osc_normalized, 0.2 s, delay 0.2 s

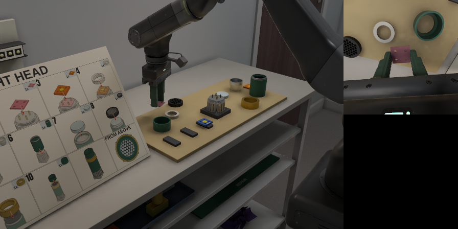R 679 -27 78, 0 0 -100, -26 97 0, 35. Base. Camera -36 760 560, 57 -69 -45, -77 -64 0

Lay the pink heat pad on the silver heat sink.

[-0.209, -0.268, 0.060, 0.002, -0.002, -0.140, 0.44, 0.000, 0.000, 0.000]
